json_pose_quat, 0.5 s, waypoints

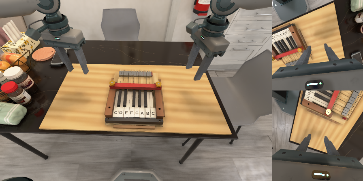R 537 -218 193, 0 0 -100, 97 24 0, 60. L 534 262 192, 0 0 -100, 19 98 0, 60. Base. Head 2 51. Camera 131 3 564, 62 2 -78, 4 -100 0
{"right": {"position": [0.537, -0.218, 0.193], "rotation": [0.001, 0.615, 0.789, 0.000], "gripper": 0.060}, "left": {"position": [0.534, 0.262, 0.192], "rotation": [0.000, -0.097, -0.995, 0.000], "gripper": 0.060}, "base": [0.000, 0.000, 0.000], "head": [0.036, 0.892]}

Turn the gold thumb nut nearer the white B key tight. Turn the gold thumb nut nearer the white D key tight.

{"done": true}
